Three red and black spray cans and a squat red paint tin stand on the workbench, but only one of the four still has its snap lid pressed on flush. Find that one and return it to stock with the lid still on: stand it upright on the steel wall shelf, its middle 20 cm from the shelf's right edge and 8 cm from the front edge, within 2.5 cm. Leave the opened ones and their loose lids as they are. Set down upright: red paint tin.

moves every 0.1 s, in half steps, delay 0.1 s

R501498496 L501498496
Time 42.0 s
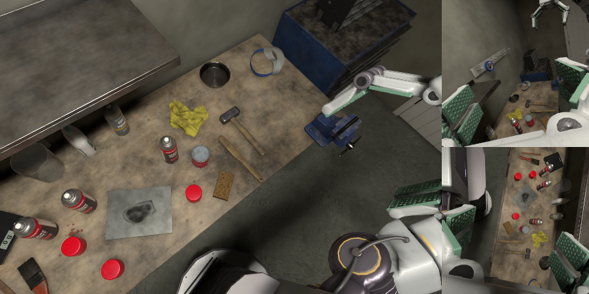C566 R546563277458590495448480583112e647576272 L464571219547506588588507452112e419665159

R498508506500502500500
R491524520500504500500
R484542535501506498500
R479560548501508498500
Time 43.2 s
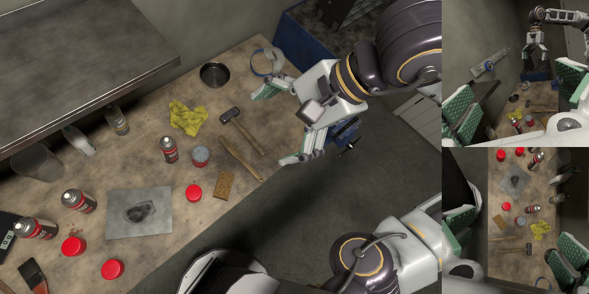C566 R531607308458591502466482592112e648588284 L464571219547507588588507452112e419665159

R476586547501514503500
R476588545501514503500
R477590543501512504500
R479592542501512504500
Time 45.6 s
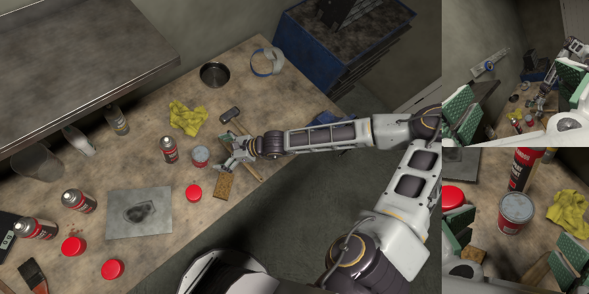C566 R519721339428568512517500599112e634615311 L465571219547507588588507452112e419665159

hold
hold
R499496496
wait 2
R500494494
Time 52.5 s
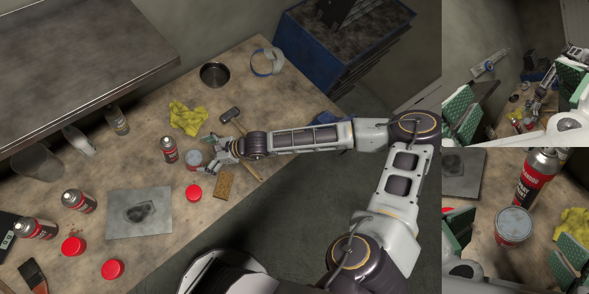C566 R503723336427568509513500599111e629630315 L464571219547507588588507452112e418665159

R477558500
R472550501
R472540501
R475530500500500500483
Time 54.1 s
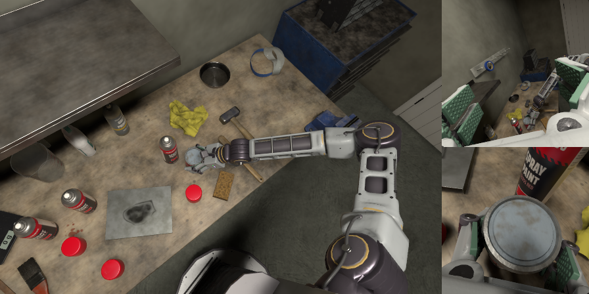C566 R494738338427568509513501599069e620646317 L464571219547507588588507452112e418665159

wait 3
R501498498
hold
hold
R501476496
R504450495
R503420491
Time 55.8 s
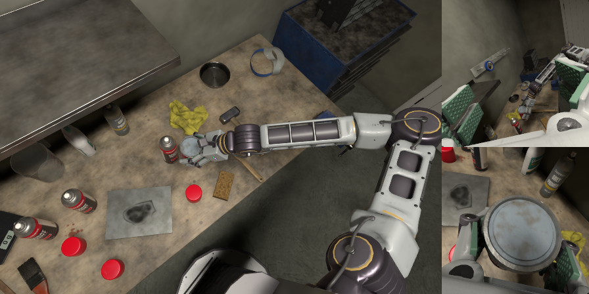C566 R491689329428569510514500599069e630624315 L464571219547507588588507452112e418665159

R476390471
R475392474502504501500
R472390478502504501500
R470392481500504500500
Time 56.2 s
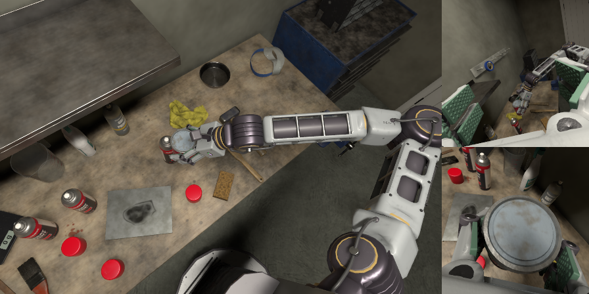C566 R486669324428568512516500599069e628625316 L464571219547507588588507452112e418665159

R471394486499506502500e455526527
R472400490499506502500e448522529
R470398494502506501500e434526532
R471400498500506500500
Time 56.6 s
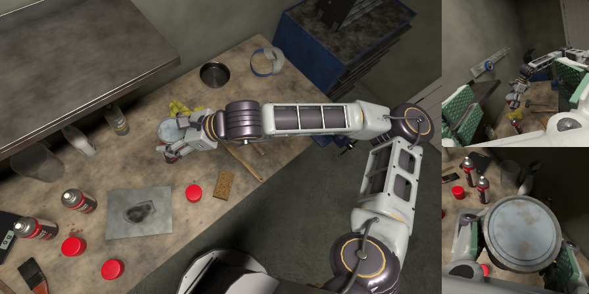C566 R479645322429569515521500598069e617630322 L464571219547507588588507452112e418665159

R469400504499508502500
R465400509502508501500
R461396514502508501500
R459398520500508500500
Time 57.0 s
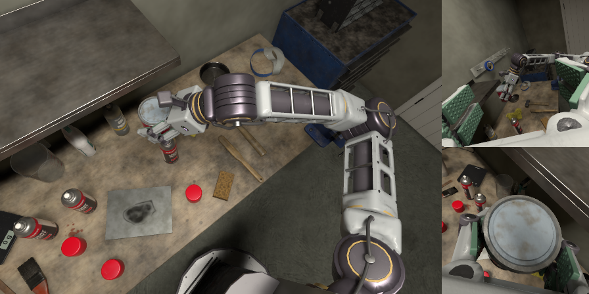C566 R472626324430569519526500597069e598633328 L464571219547507588588507452112e419665158

R461404522499508502500
R464416524
R469430521502502501500
R478448516502502501500
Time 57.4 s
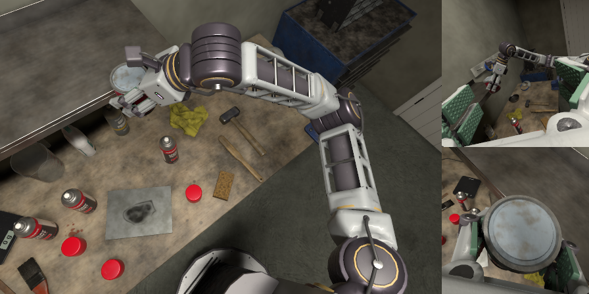C566 R463606330431569521530500595069e581628331 L464571219547507588588507452112e418665158

R485462512
R494480506
hold
hold
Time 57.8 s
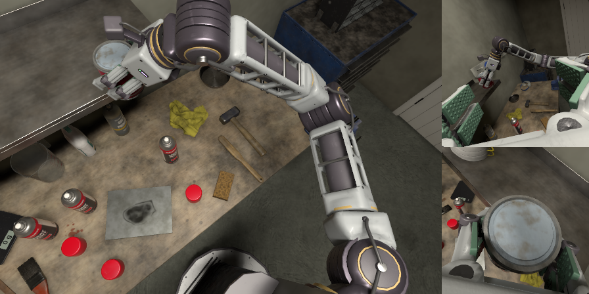C566 R461602332431569522530500595069e577627331 L464571219547507588588507452112e418665158

hold
R487496506
R468496519
R449500531
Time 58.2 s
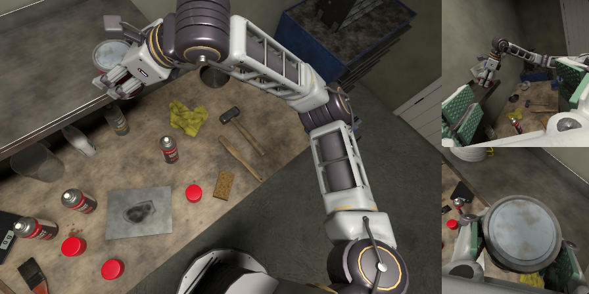C566 R457602335431569522530500595069e574626331 L465571219547507588588507452112e418665158

R438502540
R435508541
R440510539
R450514534
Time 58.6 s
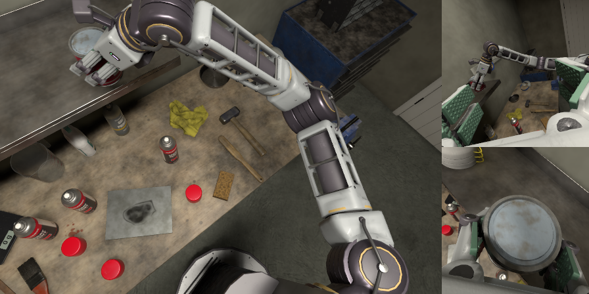C566 R443604344431569522530500595069e563626330 L464571219547507588588506452112e418665158

R459516528
R469522521
R478526516
R486526510
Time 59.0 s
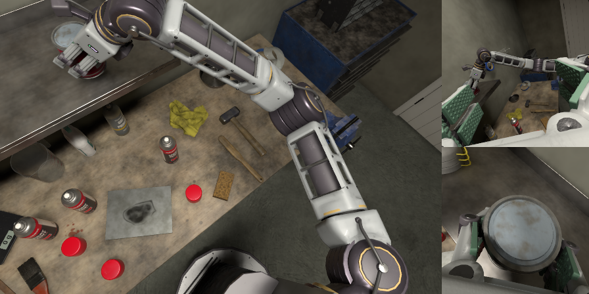C566 R436609349431569522530500595069e558627329 L464571219547507588588507452112e418664158

R492522506
R497516501
R501510498
R503504497
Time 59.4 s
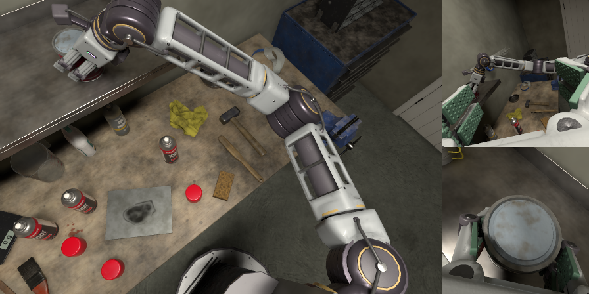C566 R434614351430568522531500595069e558629329 L464571219547507588588507452112e418664158

hold
hold
hold
R501502498500500500540
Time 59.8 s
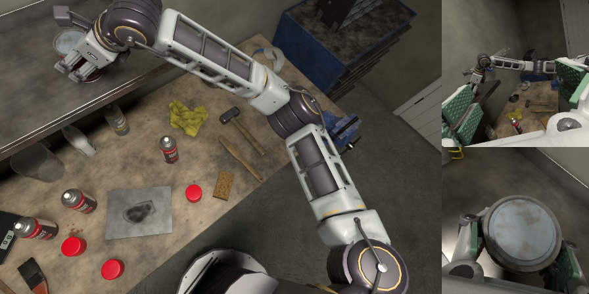C566 R434614351430568522531500595069e558629329 L464571219547506588588507452112e418665158

R501502498500500500540
R501498498502500501539
R505492498
R515482494
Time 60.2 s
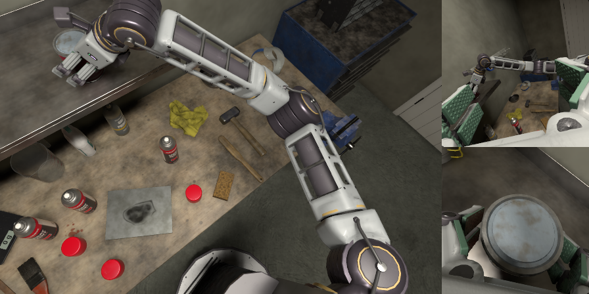C566 R434615351430568522531500595112e559629329 L464571219547507588588506452112e418665158

R527472490
R541460485
R551448480
R562438479
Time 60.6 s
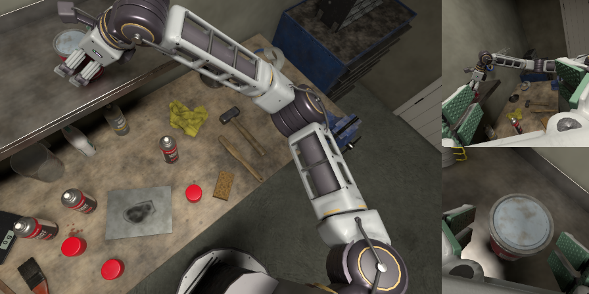C566 R441607348430568523531500595112e563627330 L464571219547506588588507452112e418665158

R567432477
R562436479
R553446480
R541458485
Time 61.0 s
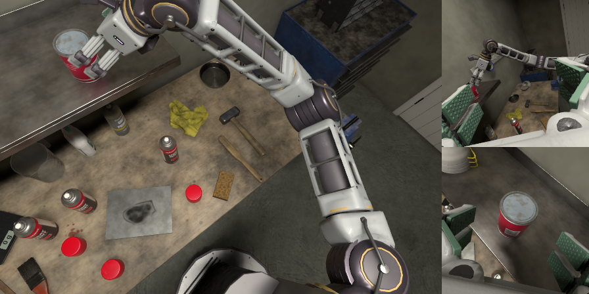C566 R453595344430567523531500595112e569622331 L464571219547507588588507452112e418665158

R529472491
R515484494
hold
R501496496
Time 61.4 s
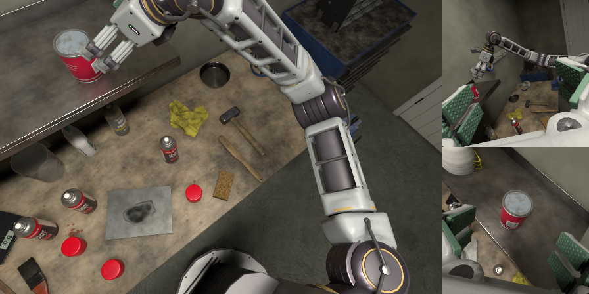C566 R458591343430568523531500595112e571621331 L464571219547507588588507452112e419665158

hold
hold
hold
hold
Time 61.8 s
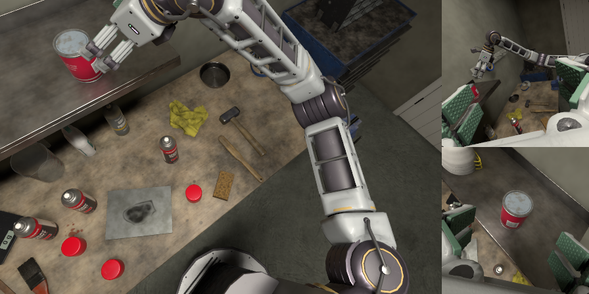C566 R458590343430568523531500595112e571621331 L464571219547507588588507452112e419665158

hold
hold
hold
hold
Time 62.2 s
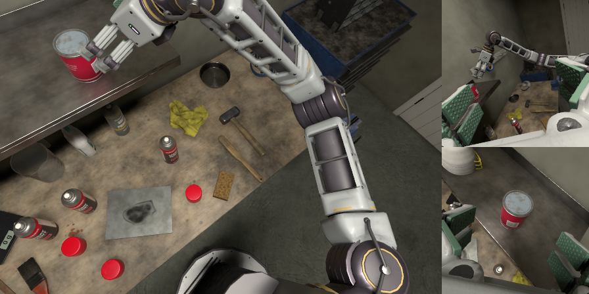C566 R458590343430568523531500595112e571621331 L464571219547507588588507452112e418665158

done
